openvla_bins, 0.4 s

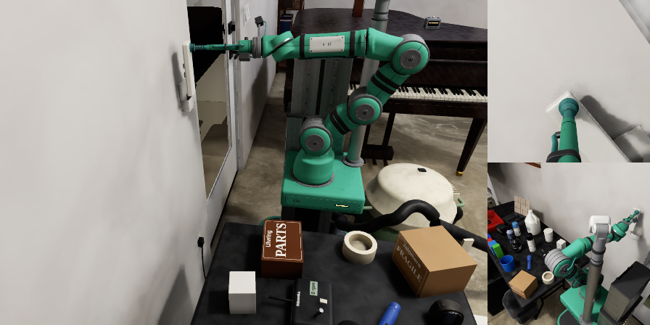R -177 -381 1140, -100 0 3, 3 -6 100, 0. Camera 1596, -2 -83 -55

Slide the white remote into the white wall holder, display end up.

117 117 157 130 140 145 0
